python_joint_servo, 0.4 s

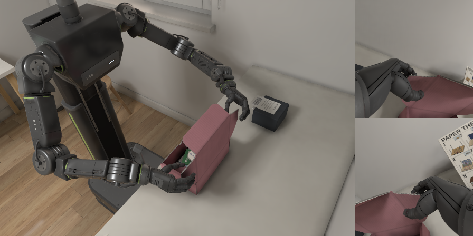R joints 24 30 -19 94 60 -35 53, 627 -145 983, 29 89 -34, 95 -31 0, 38, tips 13 14 105, 18 64 105, 3 64 106, -10 65 102, -23 66 91. L joints 33 39 -35 89 74 -25 51, 636 146 982, 24 -91 -34, -97 -26 0, 38, tips 13 -14 104, 17 -64 105, 3 -64 105, -10 -65 102, -23 -67 92. Torso joints 754. Base. Camera 920 -484 1665, -47 53 -71, 80 59 -9
right.servo_j([0.410, 0.519, -0.336, 1.632, 1.044, -0.606, 0.931])
right.gripper.move(0.038)
right.move_thumb(0.013, 0.014, 0.105)
right.move_index(0.018, 0.064, 0.105)
right.move_middle(0.003, 0.064, 0.106)
right.move_ring(-0.010, 0.065, 0.102)
right.move_little(-0.023, 0.066, 0.091)
left.servo_j([0.572, 0.687, -0.618, 1.546, 1.293, -0.432, 0.899])
left.gripper.move(0.038)
left.move_thumb(0.013, -0.014, 0.104)
left.move_index(0.017, -0.064, 0.105)
left.move_middle(0.003, -0.064, 0.105)
left.move_ring(-0.010, -0.065, 0.102)
left.move_little(-0.023, -0.067, 0.092)
torso.move(0.754)
base.move(0.000, 0.000, 0.000)

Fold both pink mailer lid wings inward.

right.servo_j([0.410, 0.520, -0.336, 1.633, 1.045, -0.605, 0.931])
right.gripper.move(0.021)
right.move_thumb(0.013, 0.023, 0.105)
right.move_index(0.018, 0.056, 0.105)
right.move_middle(0.003, 0.054, 0.106)
right.move_ring(-0.010, 0.056, 0.102)
right.move_little(-0.023, 0.057, 0.092)
left.servo_j([0.571, 0.688, -0.618, 1.546, 1.294, -0.432, 0.898])
left.gripper.move(0.022)
left.move_thumb(0.013, -0.022, 0.104)
left.move_index(0.017, -0.055, 0.105)
left.move_middle(0.003, -0.055, 0.105)
left.move_ring(-0.010, -0.056, 0.102)
left.move_little(-0.023, -0.060, 0.092)
